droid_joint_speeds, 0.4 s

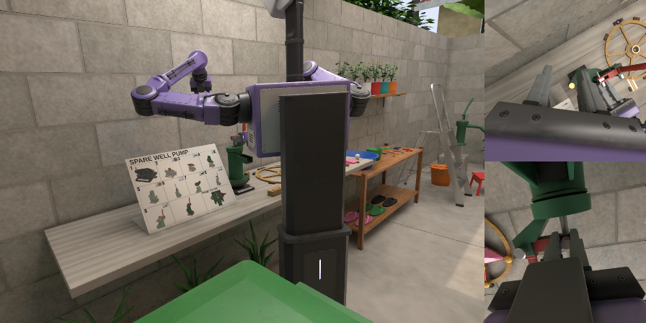R joints 119 -10 55 117 -137 -86 -20, 435 161 1068, 83 50 -26, -52 86 -1, 16. L joints 122 80 93 121 -48 -111 -109, 461 311 1259, 50 -7 -86, -14 -99 0, 40. Torso joints 823. Base. Camera -929 364 1282, 96 -16 -23, -17 -98 -5

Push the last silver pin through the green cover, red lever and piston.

[-0.01, 0.01, 0.00, 0.00, -0.01, 0.00, 0.02, 0.67, 0.00, 0.00, 0.00, 0.00, 0.00, 0.00, 0.00, 0.57, 0.000, 0.000, 0.000, 0.000]
